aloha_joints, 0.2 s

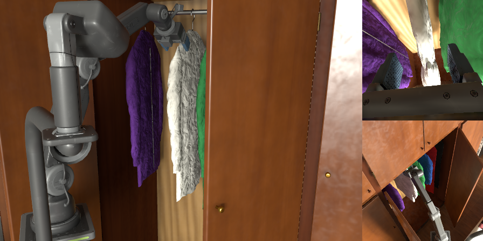R joints -30 18 45 11 63 -12, 483 264 1399, 60 55 -58, 68 -74 0, 73. Camera -9 -923 1417, 38 89 -24, 92 -39 0
[-0.530, 0.318, 0.788, 0.193, 1.102, -0.212, 0.78]

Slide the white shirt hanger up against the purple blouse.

[-0.550, 0.438, 0.632, 0.178, 1.094, -0.183, 0.78]
